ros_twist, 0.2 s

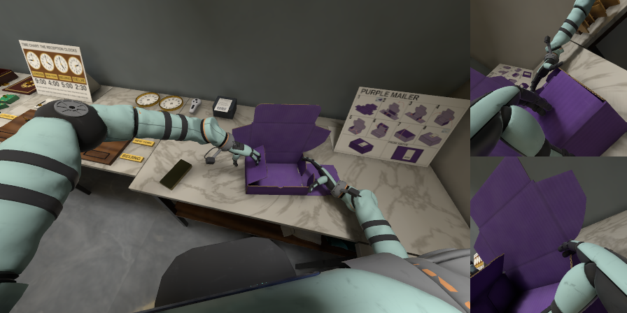R 365 -335 85, 26 95 -17, 96 -26 6, 81, tips 16 -31 88, 18 110 89, 4 111 91. L 425 -117 122, -4 -20 -98, 18 96 -20, 67, tips 13 1 105, 18 -78 106, 4 -80 106. Base. Head -10 49. Camera 103 -11 615, 59 -11 -80, -17 -99 1

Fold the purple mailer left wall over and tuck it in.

right_twist: {linear: {x: -0.001, y: -0.002, z: 0.000}, angular: {x: 0.00, y: 0.00, z: 0.00}}
right_gripper: {position: 0.081}
right_thumb: {thumb_x: 0.000, thumb_y: 0.000, thumb_z: 0.000}
right_index: {index_x: 0.000, index_y: 0.000, index_z: 0.000}
right_middle: {middle_x: 0.000, middle_y: 0.000, middle_z: 0.000}
left_twist: {linear: {x: -0.014, y: -0.071, z: -0.078}, angular: {x: 0.59, y: -0.14, z: -0.01}}
left_gripper: {position: 0.069}
left_thumb: {thumb_x: 0.000, thumb_y: -0.010, thumb_z: 0.000}
left_index: {index_x: 0.000, index_y: 0.000, index_z: 0.000}
left_middle: {middle_x: 0.000, middle_y: 0.013, middle_z: 0.000}
cmd_vel: {linear: {x: 0.000, y: 0.000}, angular: {z: 0.00}}
head: {pan: 0.00, tilt: 0.00}
